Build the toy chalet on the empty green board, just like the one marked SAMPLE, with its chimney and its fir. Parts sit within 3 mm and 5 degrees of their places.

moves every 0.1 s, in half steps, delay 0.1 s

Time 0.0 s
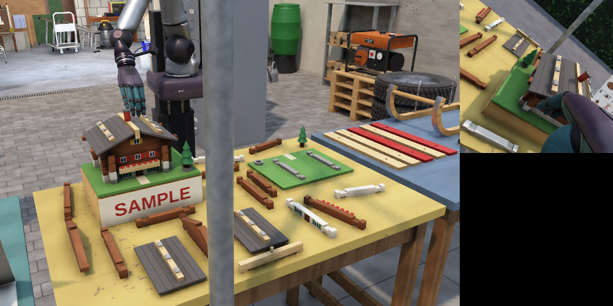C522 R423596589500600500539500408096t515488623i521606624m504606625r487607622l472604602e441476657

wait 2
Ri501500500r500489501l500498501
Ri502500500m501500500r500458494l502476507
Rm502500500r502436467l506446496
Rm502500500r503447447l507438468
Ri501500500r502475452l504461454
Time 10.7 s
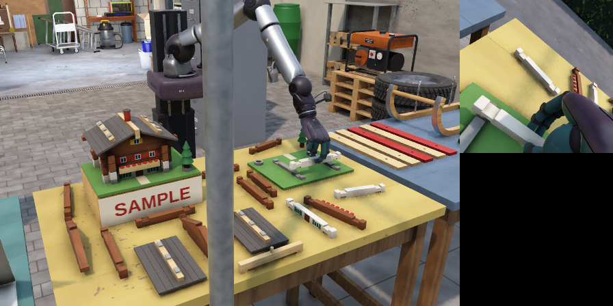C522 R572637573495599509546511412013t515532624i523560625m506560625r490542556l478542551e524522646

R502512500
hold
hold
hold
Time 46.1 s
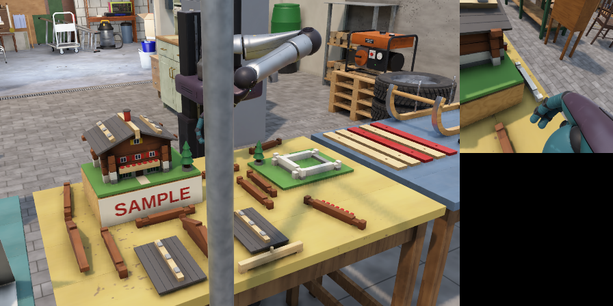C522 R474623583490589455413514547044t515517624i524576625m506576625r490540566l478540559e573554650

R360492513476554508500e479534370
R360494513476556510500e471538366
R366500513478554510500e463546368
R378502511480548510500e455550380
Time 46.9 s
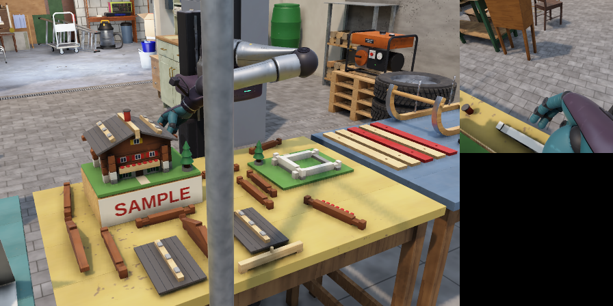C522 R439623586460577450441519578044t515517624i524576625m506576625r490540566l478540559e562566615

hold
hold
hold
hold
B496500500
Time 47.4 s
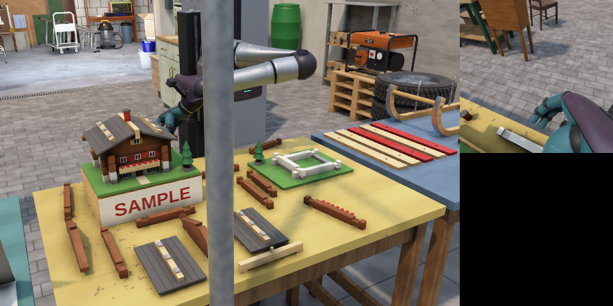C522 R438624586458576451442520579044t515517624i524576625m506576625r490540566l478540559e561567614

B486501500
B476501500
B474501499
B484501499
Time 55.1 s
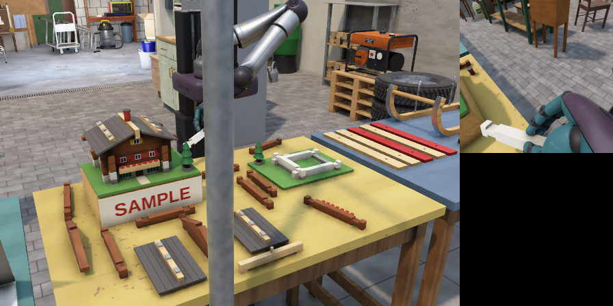C522 R480622611484577438412517544009t517533624i523555625m506559626r490543556l478541551e559528691

R632476521500458502500e409500674
R632476515500458502500e411500638
R632476509500458502500e422490598
R632478505500458502500e436470552
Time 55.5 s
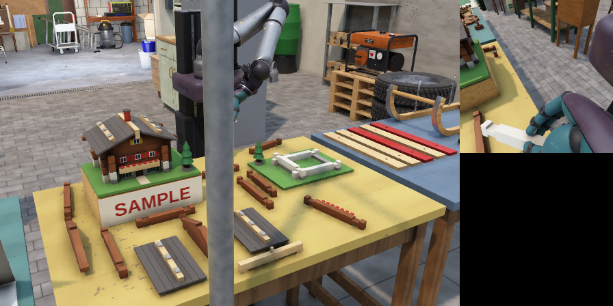C522 R503618614498577436404515522009t517533624i523555625m506559626r490543556l478541551e545527717

R634482499502458502500t498520493i499492497m500486493e454454518
R636492493500458500500t497515495i500495498m500489494r500500499e474464502
R636502487500458500500t496513496
R634516483500458502500i499496499e510524506
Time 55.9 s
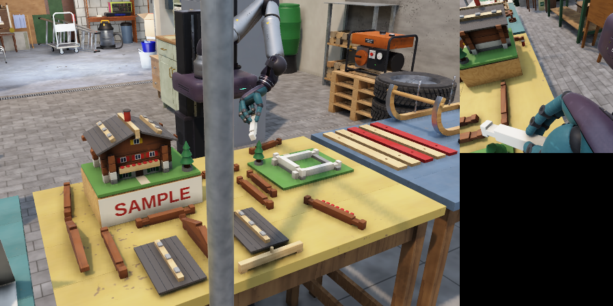C522 R529616614514578439401514495009t516532624i524554625m507559625r490543556l478541551e539521719

R632524477500458502500i499497499
R632532473500458502500
R630534467500460500500t499518494m499489494
R628536463500460500500t500520493i499496498m499488493
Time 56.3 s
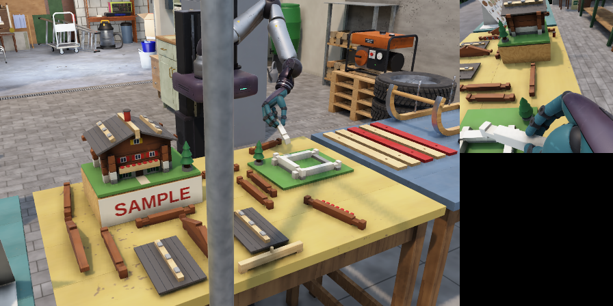C522 R549620610525578443404512475010t514531624i523554625m507558625r490543556l478541550e544528718

R626536459500460500500t500522492i499495498m499487493
R618540459498464500500
R604544460498468500500
R578548468500476500500m499486493
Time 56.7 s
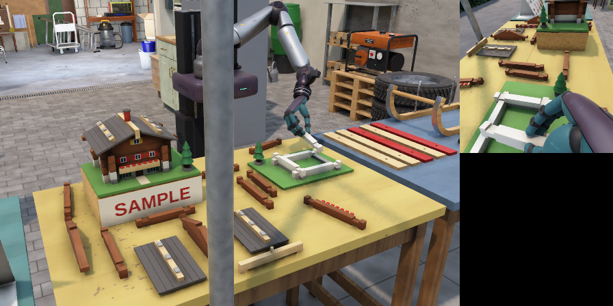C522 R572627603537578450413512453009t515532624i523554625m507559625r490543556l478541550e552535712

R550550478500482500500
R526544488
R510532496
R502518500
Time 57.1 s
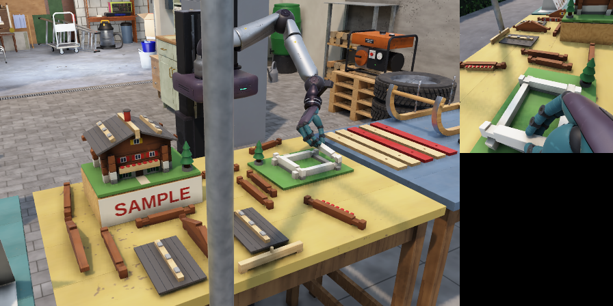C522 R579634600541578453416511446009t515532624i523554625m507559625r490543556l478541550e556541708

hold
R498502500
hold
hold
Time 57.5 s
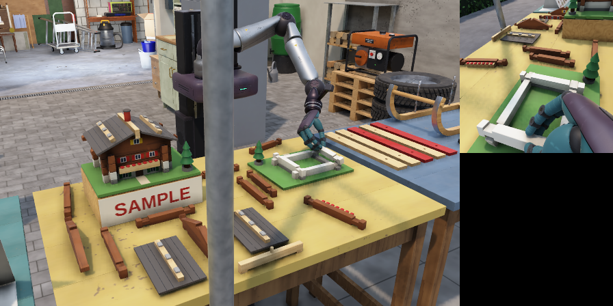C522 R579636600541578453416512446009t515532624i524554625m508559625r490543556l478541550e556542708

R498492500t501521493m498485492
R498486500
R498484500
R496488500
R496492500
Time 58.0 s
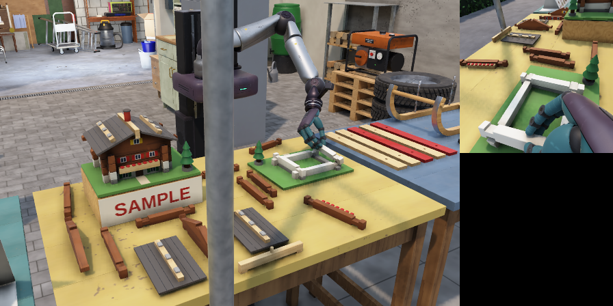C522 R579634600541578453417512446009t515532624i523554625m507559625r490543556l478541550e556541708

hold
hold
hold
R498502502490502508500
R500504504478502516500
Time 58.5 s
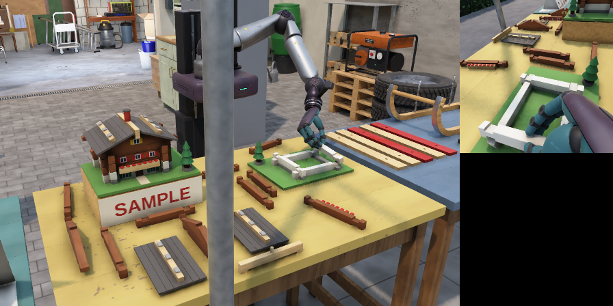C522 R579634600540578452416510446009t515532624i523554625m507559625r490543556l478541550e556541709

R502506508470502520500
R500504508468504520500
R500504506472504518500
R498504504476502516500
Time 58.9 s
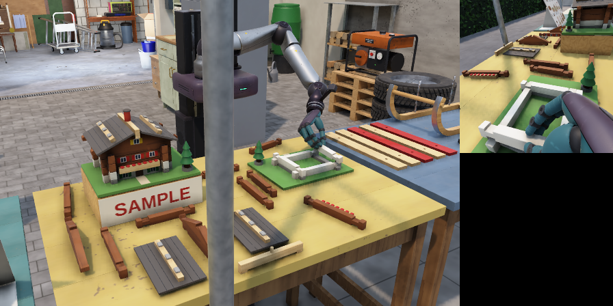C522 R579635600530573439415491448009t515532624i523554625m507559625r490543556l478541550e553558717

R498502502482502512500
R498502500488502508500t501521492i499496498m498484491
hold
hold
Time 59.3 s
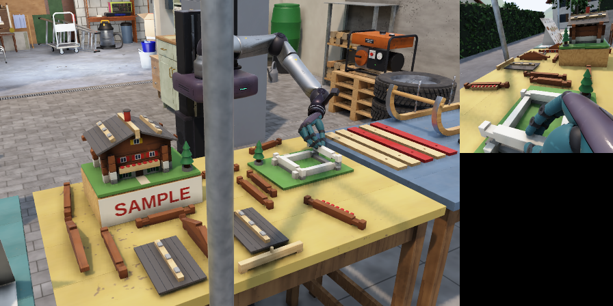C522 R579635601526570433415482450009t516532624i524554625m508559625r490543556l478541550e551566719

hold
hold
R498510500
R498522500498498500500
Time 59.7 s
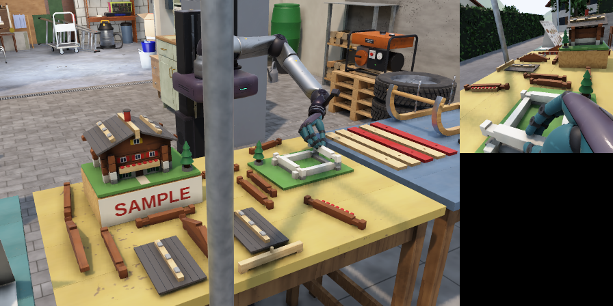C522 R579635600525569432415482450009t516532624i524554624m508558625r490543556l478541550e551566719

R498526500
R498520502
R498514500
R498510500
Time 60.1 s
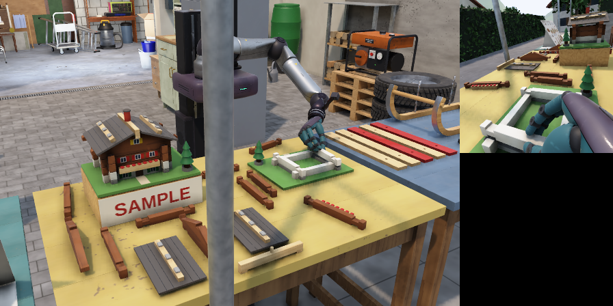C522 R579639600526569432416481449009t517532624i524554624m508558625r490543556l478541550e551570719

hold
R498506500
Ri499497499
hold
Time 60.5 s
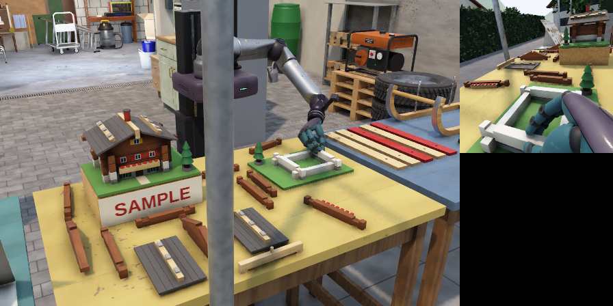C522 R579640601526569432416481449009t517532624i524555624m509559625r490543556l478541550e551570719

hold
Rt500516495i500497499m497487493
R498502500t500505499i500499500m499495498
Rt500499500i500501500m500501500
Rt500497500i500504500m501503500
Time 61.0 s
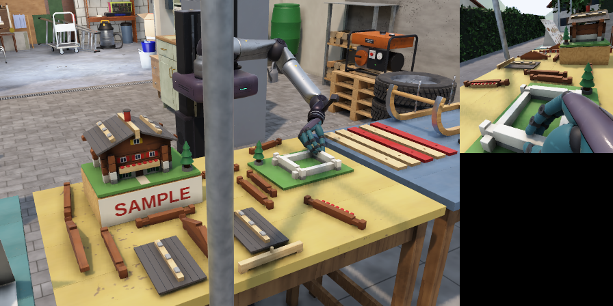C522 R579640601526569432416481449012t517531624i524555625m508560625r490543556l478541550e551570719

Rt500495500i500506500m501505500
Rt499492500i501513501m500510500r500498504l501498502
Rt499494500i500514501m499507500r500499504l501498505
Rt499498500i500508501m498504500r500498507
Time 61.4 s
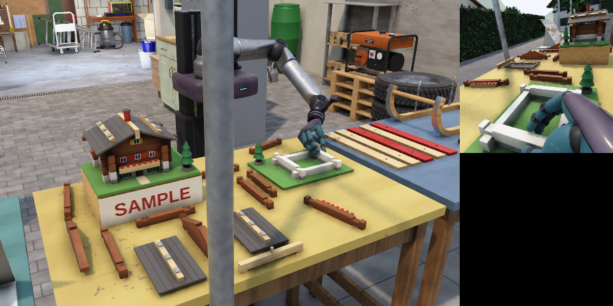C522 R579641601526569432416481449030t516524624i524569625m508569625r490542559l479539553e551570719

Rt499501500i499502500r500499505l500499507
R498494498t499497500i500503500m499504500r500500504l500500507
R498486498r500500502l500500507
R498476496500500500500r500500502l501500505
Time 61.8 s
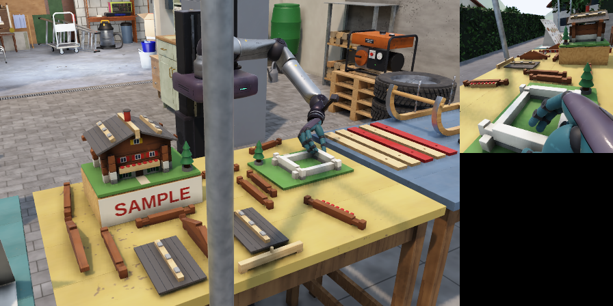C522 R579639601525569432416481449035t515522624i524572625m507572625r490541564l478539561e551570719

R496464494l501500502
R486460486504502502500r500500502l500500499
R472464472510502504500l500500498
R452472450516504506500
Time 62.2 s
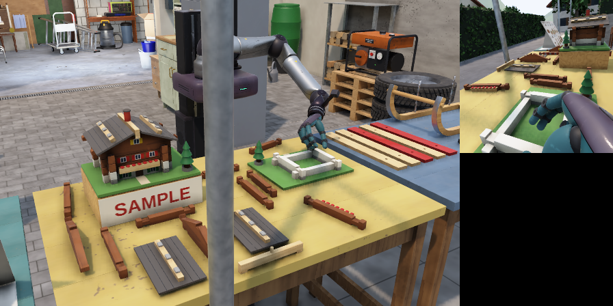C522 R577634598524572434416482449037t515521624i524573625m507573625r490541566l479539561e552564718

R432480428524506508500
R414486410530506510500l500500499e556404396
R406488400534506512500
R400490396536506512500
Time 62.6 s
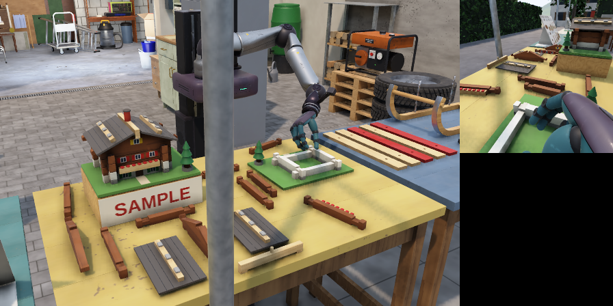C522 R563632584517583447415486449037t515521624i524573625m507573625r490541566l478539560e560549703

R400492394536508512500
R398494394536508512500
R398500394536508510500
R398504394536506510500
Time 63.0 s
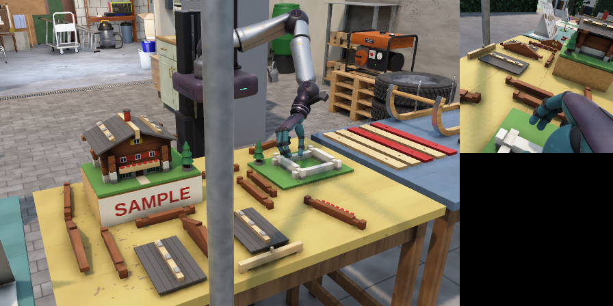C522 R548632569510592463414490450037t515521624i524573625m507573625r490541566l478539560e565534674

R400510394536506510500
R400514396536506510500
R400516396536508510500
R404518402534508508500
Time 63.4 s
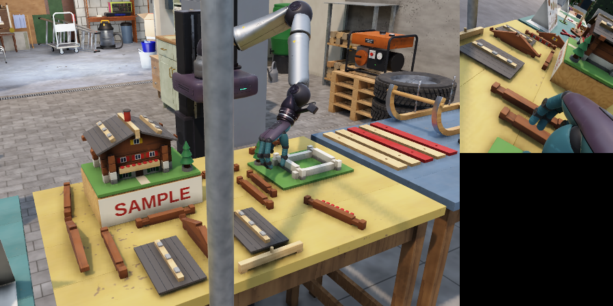C522 R529635551503599486412496453037t515521624i524573625m507573625r490541566l478539560e560528644

R414520412530506508500
R432524432524504506500
R452526454516502504500
R472526474
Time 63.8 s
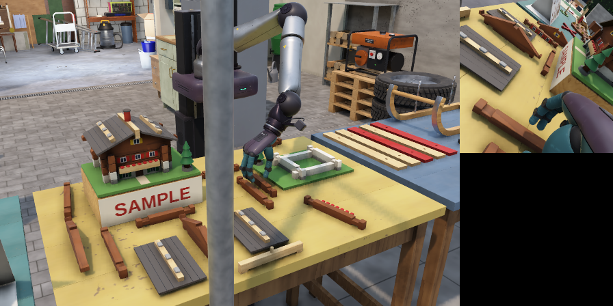C522 R519639541500600498411499454037t515521624i524573625m507573625r490541566l478539560e552530624

R486524488504502500500
R494518496
hold
hold
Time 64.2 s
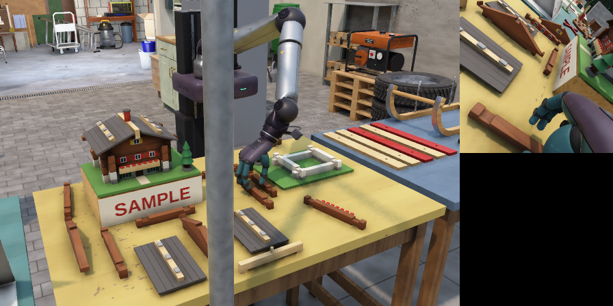C522 R517642539500600500411500455037t515521624i524573625m507573625r490541566l478539560e551532620

hold
hold
R498508502t500505500i500494500m500495500
R498518502
R498524502t500505500m500495500
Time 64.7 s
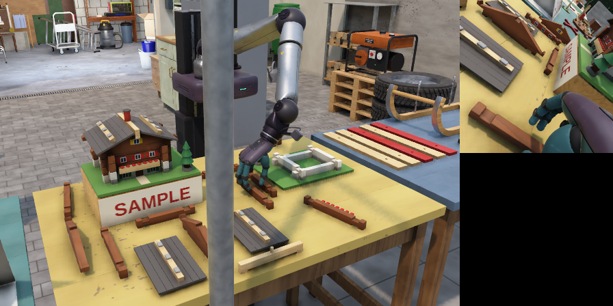C522 R517644539500600500411500455028t515525624i524568626m507569625r490541566l478539560e551533620

R496526502t500504500i500494500m500495500
R496522500t500504500i500494500m500495500
R498516500t500504500i500494500m500495500
Rt500504500i500494500m500495500
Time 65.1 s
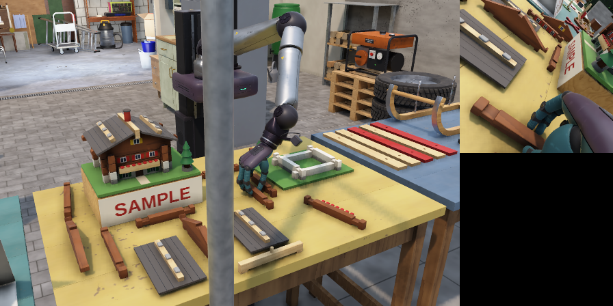C522 R517647539500600500411500455019t515529624i524562626m507563625r490541566l478539560e551536619

Rt500504500i500494500m500495500
R498500502t500499500i500499500m500495500
Rt500502499i499497499m500499499
Rt501511497i498494498m499496498r500500499l501500499
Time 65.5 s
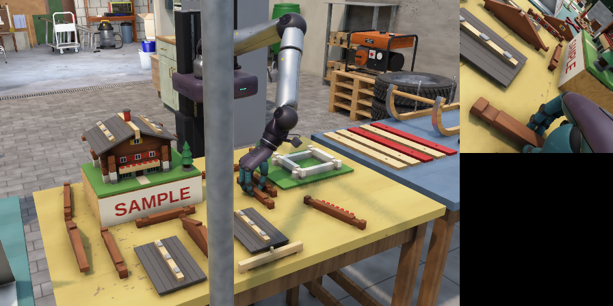C522 R517648539500600500411500455016t515529625i524559626m507560625r490541566l478539560e551536619

Rt502520494i498490497m499493497r500500497l501500497
Rt502525491i498488495m499490495
Rr500500497
R496494500t502523492i498487495r500500497l501501497
R498484500
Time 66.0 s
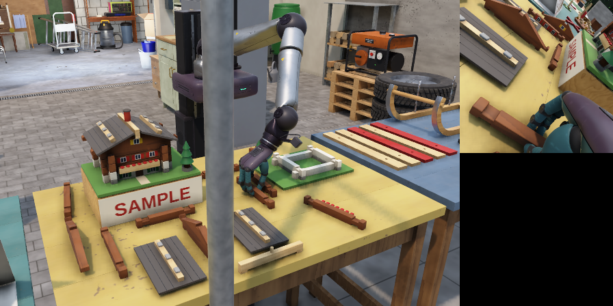C522 R517648539500600500411500455013t515531624i524559625m506559625r490541562l479539556e551536619

R500470502500498500500m499490496r500500497
R504454504500494500500t503523492i497488496r500500497l500500498e492460512
R512448512500486500500
R528448520500474500500r500501497l500500498
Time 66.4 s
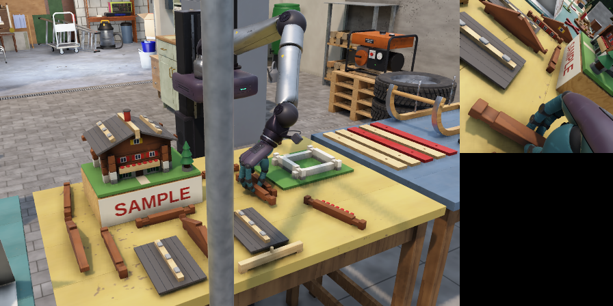C522 R518643540500600500411500454013t514531624i524558626m506559625r490541559l479540554e551531621

R548456532500460500500
R564462542500446500500
R576468550500436500500r499501498l500501499
R582470554500430500500
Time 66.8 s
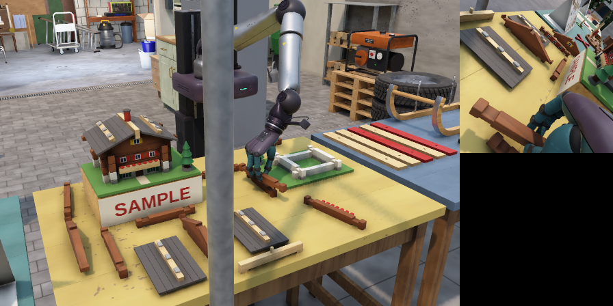C522 R526635545500600500425500434013t514531624i524559626m506559625r490541557l479540552e552522631

R584474556500428500500
R584474556500428498500
R584478556500428498500r500501500l500501499
R584480556500428498500
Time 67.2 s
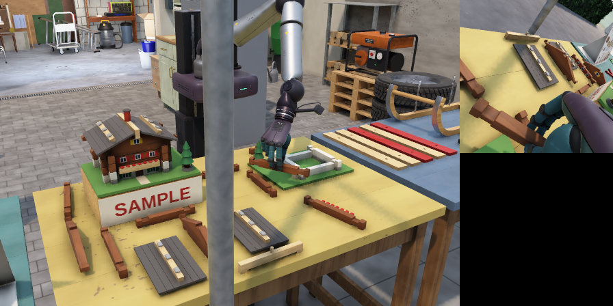C522 R542631554500600500463500407013t514531624i524559626m506559625r490542556l478541551e551514640

R584486558500428500500
R584492556500428500500
R584498556500428500500
R584500556500430498500
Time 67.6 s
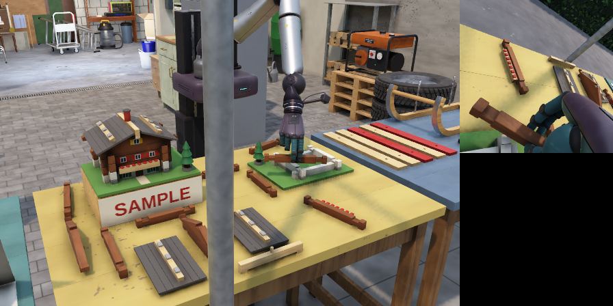C522 R557629563499600500504500400013t514531624i524559626m506559625r490543556l478542551e548508645

R580504552500434498500
R570506548500440498500
R554510538500452498500
R536512526500466498500
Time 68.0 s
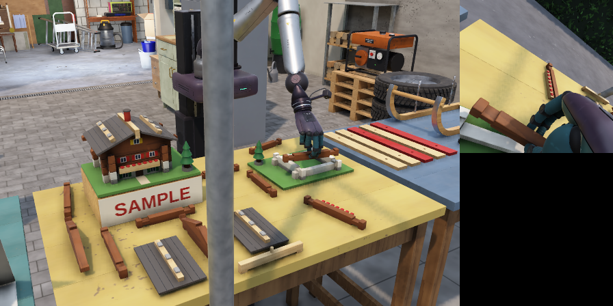C522 R569630570499600500535500406013t514531624i524559626m506559625r490543556l478542551e546506644

R522514516500480500500
R510516508500490500500
R502512504
hold
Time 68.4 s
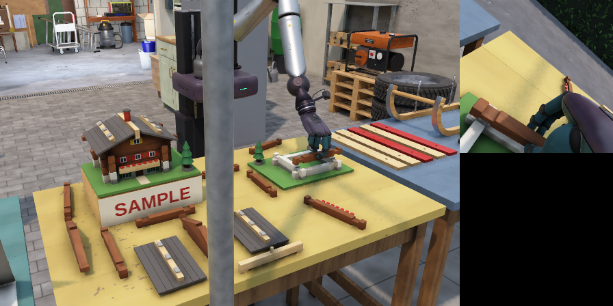C522 R573633573499600500546500411013t514531624i524559626m506559625r490543556l478542551e547508643

R498502500
hold
hold
hold
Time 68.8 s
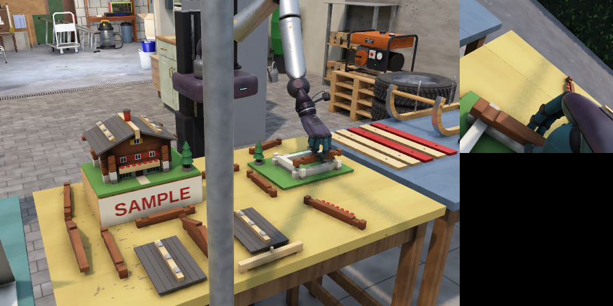C522 R573634573500600500546500411013t514531624i524559626m506559625r490543556l478542551e547508643

R498502500500504498500
R498506498500506496500
R498512500500506498500
R498516500
R498516502i497487495m500489495
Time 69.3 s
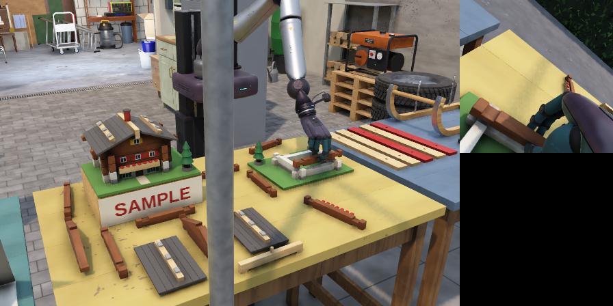C522 R573635573501600500544499410013t514531624i524559626m506559625r490543556l478542551e549510643

R498514502e514518504
R496512502e512516504
R498510500e510514502
R498506500e506510500
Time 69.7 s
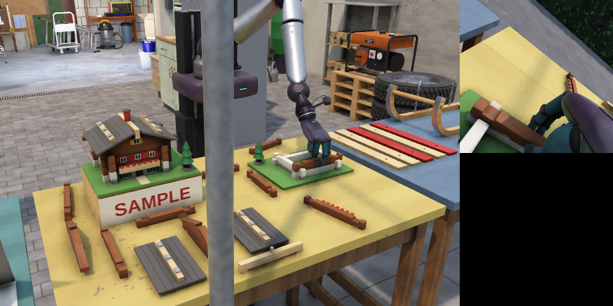C522 R573638573501600500544499410013t514531624i523559626m506559625r490543556l478542551e551513644

Re504506498
hold
hold
R496500500
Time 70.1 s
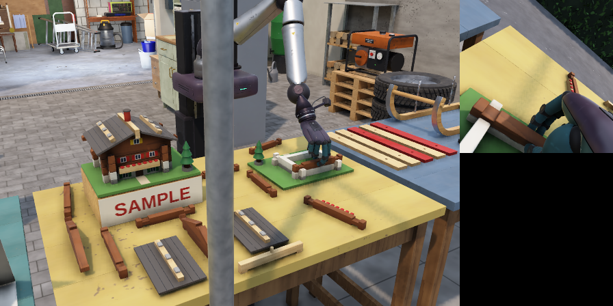C522 R573639573501600500544499410013t514531624i523559626m506559625r490543556l478542551e552513644

hold
hold
hold
Rt502517495i499490497m500492497
R498502500t501506499i500497499m500497499
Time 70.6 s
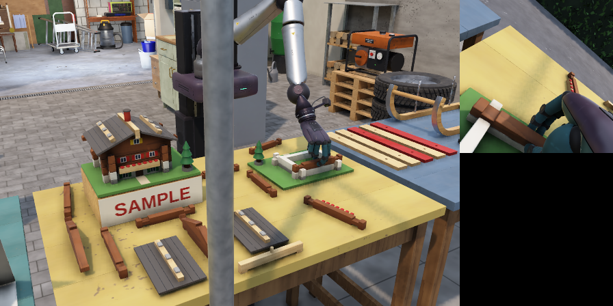C522 R573639573501600500544499410013t514531624i523559626m506559625r490543556l478542551e552513643

Rt500499500i500501500m500501500
Rt500497500i499503500m500503500
Rt500496500i500505500m500505500
Rt500494500i500510500m500509500r500499502l500499504
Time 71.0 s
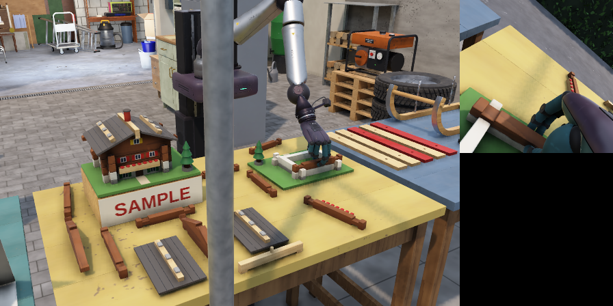C522 R573639573501600500544500410021t514527624i523562626m506563625r490543556l478542551e552514643

Rt501496500i501507500m500506500r500498506l500499503
Rt501499500r500499504l501498506
Rr500499503l501499502
Rt500502500r500500502l500500502
